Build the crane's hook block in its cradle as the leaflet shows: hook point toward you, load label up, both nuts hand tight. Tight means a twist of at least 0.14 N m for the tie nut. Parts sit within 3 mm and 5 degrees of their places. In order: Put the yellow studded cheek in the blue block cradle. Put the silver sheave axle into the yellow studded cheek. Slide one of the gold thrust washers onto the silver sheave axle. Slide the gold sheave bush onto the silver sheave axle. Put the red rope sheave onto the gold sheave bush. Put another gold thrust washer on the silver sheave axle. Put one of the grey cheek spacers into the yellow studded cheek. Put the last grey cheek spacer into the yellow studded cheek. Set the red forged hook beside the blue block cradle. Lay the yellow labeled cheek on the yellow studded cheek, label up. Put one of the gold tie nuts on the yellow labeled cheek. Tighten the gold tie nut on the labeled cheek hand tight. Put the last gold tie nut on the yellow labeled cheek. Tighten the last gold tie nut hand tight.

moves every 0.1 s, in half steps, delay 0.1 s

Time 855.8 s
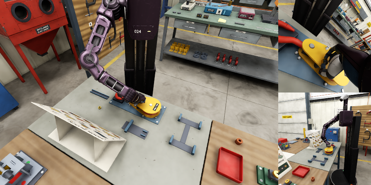C545 R502682405500600500576500565006t514526590i515553591m506536558r492534552l483533547e436599405

R501502502500602500500t503520487i504480487m500500497r500500498l500500498e439500539
R502502504499598498500t503518489i504482489r500500498e441530572
R502500504499596498500t502515491i503484491m500500498r500500498l500501498e446560607
R502500504500596500500t502513493i503487493m500501498r500501498
R502500504500602500500t501511494i502488494
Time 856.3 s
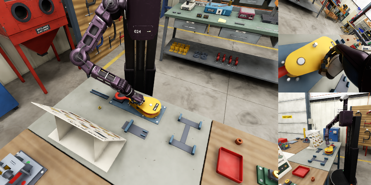C545 R502682404500600500599500485006t515525590i516552591m506537554r492534549l482534544e423608425

R502500504500614500500t501510495i501489495l500501499
R502500504498622501500i500490495m500501499r500501499
R501500502498624501500t502510496
R501500502498622501500t502509496l500501500
R499500503499620503500r499501499
